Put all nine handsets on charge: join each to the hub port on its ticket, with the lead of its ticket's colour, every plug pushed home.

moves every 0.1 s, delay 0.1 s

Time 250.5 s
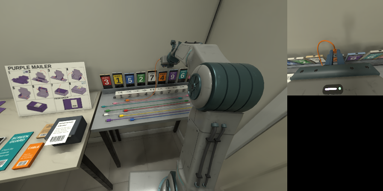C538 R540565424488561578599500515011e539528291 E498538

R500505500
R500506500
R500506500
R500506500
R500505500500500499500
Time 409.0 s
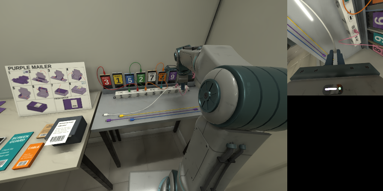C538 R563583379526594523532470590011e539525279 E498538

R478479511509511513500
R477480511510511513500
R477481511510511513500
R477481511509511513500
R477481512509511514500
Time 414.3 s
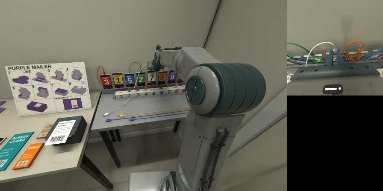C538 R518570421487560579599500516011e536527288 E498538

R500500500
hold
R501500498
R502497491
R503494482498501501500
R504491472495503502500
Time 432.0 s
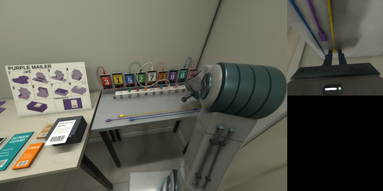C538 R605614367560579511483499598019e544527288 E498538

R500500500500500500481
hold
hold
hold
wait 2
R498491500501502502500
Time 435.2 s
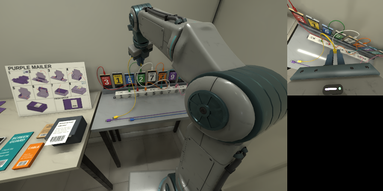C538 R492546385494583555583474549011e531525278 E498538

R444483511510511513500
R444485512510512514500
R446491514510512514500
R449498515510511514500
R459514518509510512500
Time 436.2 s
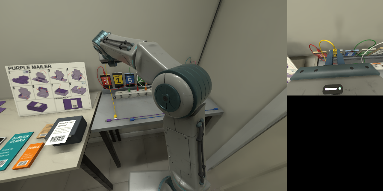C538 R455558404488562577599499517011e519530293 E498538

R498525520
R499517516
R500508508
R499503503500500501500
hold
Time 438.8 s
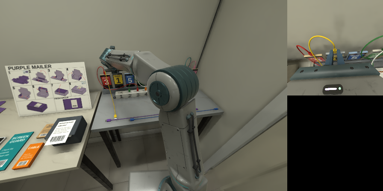C538 R454570411488562578599500515011e517533299 E498538

hold
hold
R501502499499501500500
hold
hold
hold
R500500500500500500500
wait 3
R500500500500500500517
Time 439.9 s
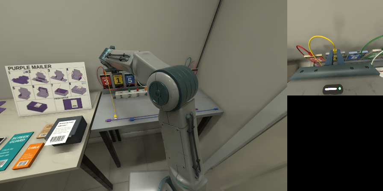C538 R454570411489562578599500515011e517533299 E498538

hold
hold
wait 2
R502498492498500499500
R504496482497500499500
R506492470494500499500
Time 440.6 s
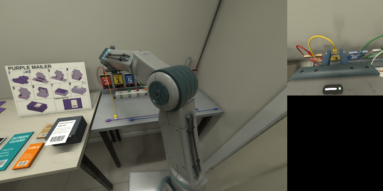C538 R455570409489563577599499515028e518532296 E498538

R507492463491500499500
R507492455487500498500
R508494450483500497500
R507498452480500497500
R505501458479500497500
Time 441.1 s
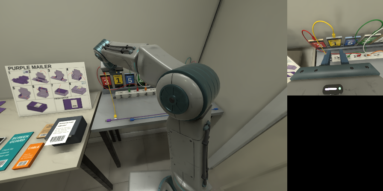C538 R458566386491580560599500515028e523528287 E498538

R503506466479500496500
R502509472479500496509
R501512477479500496500
R500512480479500497500
R499514482479500497500
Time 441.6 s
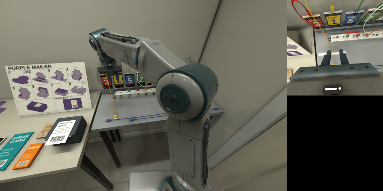C538 R459570371496596528599500515028e520530293 E498538

R499515484480500497500
R498517486480500496500
R498517487479500496500
R498518488479501497500
R498517488480501497500
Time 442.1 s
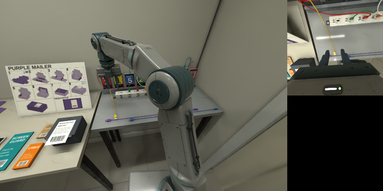C538 R458578364501600496599499516037e515536305 E498538

R498518488480500497500
R498519488480500497500
R499521488480500497500
R499522488480500497500
R499526487480500496500
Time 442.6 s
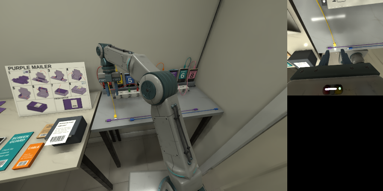C538 R457587358506593463599500515037e511545317 E498538

R501529487480500496500
R502532486483500497500
R502534486487500498500
R502529487492500499500
R502523490496500500500
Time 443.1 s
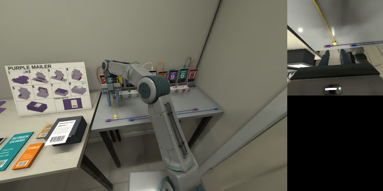C538 R457603352510578438599499515037e510551324 E498538

R502513494
hold
hold
hold
hold
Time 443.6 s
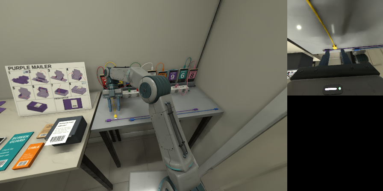C538 R458608350510576436599500515037e510550324 E498538

R500502498501498500485
R501504496503496501500
R501505494505494501500
R501505494505493501500
R500505494505493501500
R501505494504494501500
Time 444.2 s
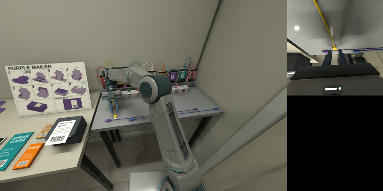C538 R458610347514580442597500524022e510548320 E498538

R501505494503497501500
R501506495
R501507498
R501506500
R500504500
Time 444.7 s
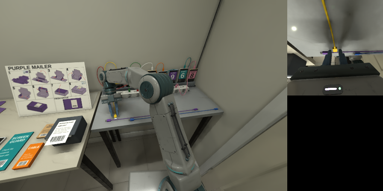C538 R458613345516582445596500527022e511546319 E498538

R500502500
hold
R500501500500500500478
hold
hold
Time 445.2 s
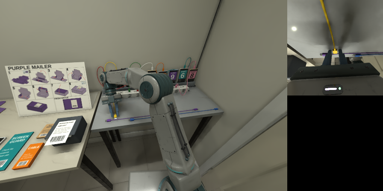C538 R458614345516582445596500527014e511546319 E498538

hold
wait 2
R501491500503500500500
R501482501506500501500
R501475502510501502500
R501474505513501503500
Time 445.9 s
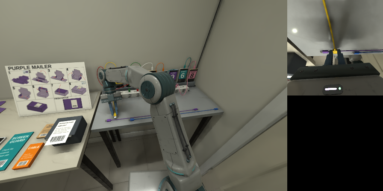C538 R458608346514586452596499527014e512543315 E498538

R502475507516501504500
R502477509518501504500
R502481511519501504500
R502484512519501504500
R503488512520501505500
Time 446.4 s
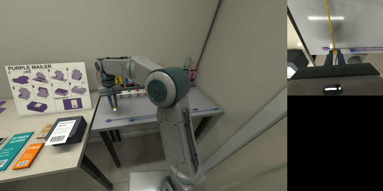C538 R459598350508598480597497525014e517534302 E498538

R503490513520501505500
R503491513520501505500
R502493513519501504500
R503494513520501504500
R503495513520501504500
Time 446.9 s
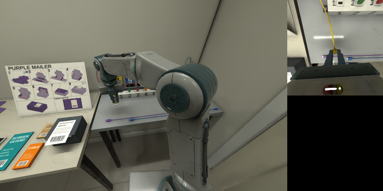C538 R461594357500599514598497522014e523528288 E498538

R503496514520501505500
R502496514519501505500
R502497514519501505500
R502497514520501505500
R503498516520502504500
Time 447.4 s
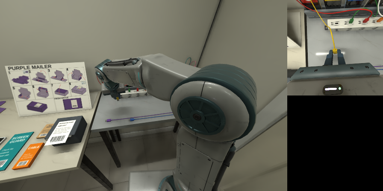C538 R462592364493588547598498519014e527525276 E498538

R503498517520502504500
R502500519520501504500
R501502520519501505500
R499507526518501505500
R497511532516501504500
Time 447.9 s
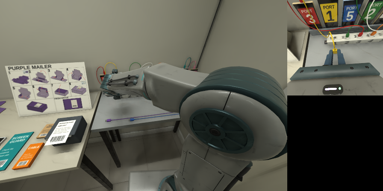C538 R463592375489567573599499516014e528524274 E498538

R495513536512500503500
R494511536507500502500
R495507530504500501500
R497503523
R499500512
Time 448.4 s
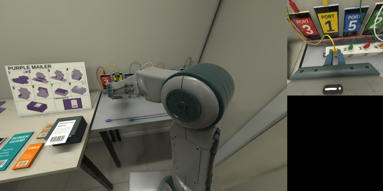C538 R461597390488557581599500515014e523527285 E498538

R500500505
hold
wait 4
R500500501
R499501502
R499503503
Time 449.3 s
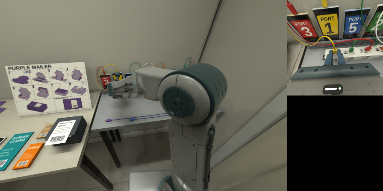C538 R461597392488557581599500515014e522528287 E498538

R499503503
R499503503e501502507
R499503503501501500500
R500504503
R500504501
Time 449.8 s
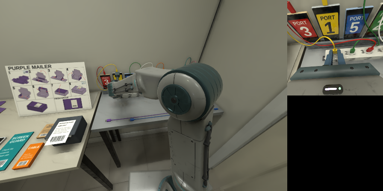C538 R460599393488556582599500515014e522528289 E498538

R501505501
R501506501499500500500
R500507501
R500509502
R500510502498500500500
